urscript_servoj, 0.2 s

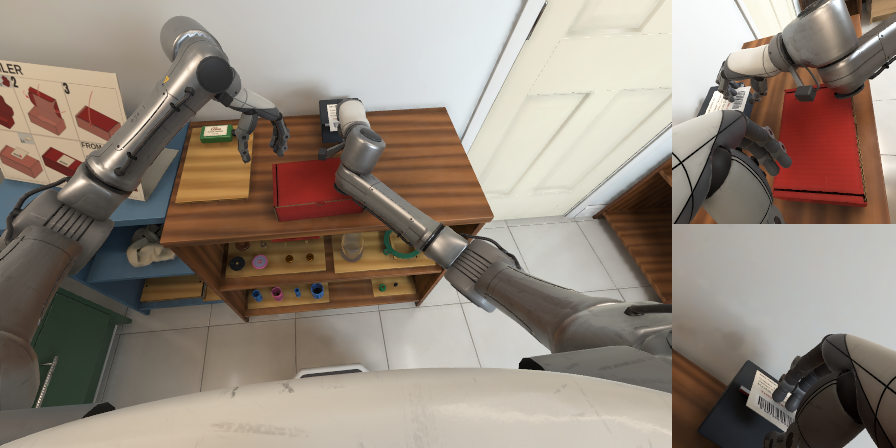R joints 32 14 -38 79 -30 -47 65, 788 -91 82, 57 0 -82, 82 1 57, 29, tips 15 28 134, 25 74 135, 6 73 135, -12 74 131. L joints 48 32 -34 104 65 -95 6, 620 107 163, -24 15 -96, -52 81 26, 60, tips 12 -13 134, 25 -88 135, 7 -89 135, -11 -89 131. Torso joints 752. Base. Camera 126 -6 636, 53 -5 -85, -9 -100 0
servoj([0.5535, 0.2402, -0.6590, 1.3789, -0.5193, -0.8201, 1.1326]) # right
rq_move(183) # right
set_thumb([0.015, 0.028, 0.134]) # right
set_index([0.025, 0.074, 0.135]) # right
set_middle([0.006, 0.073, 0.135]) # right
set_ring([-0.012, 0.074, 0.131]) # right
servoj([0.8455, 0.5585, -0.5869, 1.8166, 1.1405, -1.6650, 0.1003]) # left
rq_move(108) # left
set_thumb([0.012, -0.013, 0.134]) # left
set_index([0.025, -0.088, 0.135]) # left
set_middle([0.007, -0.089, 0.135]) # left
set_ring([-0.011, -0.089, 0.131]) # left
set_torso([0.752])
set_base([0.000, 0.000, 0.0000])

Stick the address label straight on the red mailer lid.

servoj([0.5533, 0.2407, -0.6592, 1.3792, -0.5186, -0.8187, 1.1323]) # right
rq_move(185) # right
set_index([0.025, 0.073, 0.135]) # right
set_middle([0.006, 0.072, 0.135]) # right
set_ring([-0.012, 0.073, 0.131]) # right
servoj([0.8452, 0.5583, -0.5872, 1.8156, 1.1403, -1.6644, 0.0996]) # left
rq_move(107) # left
set_base([0.000, 0.000, -0.0001])
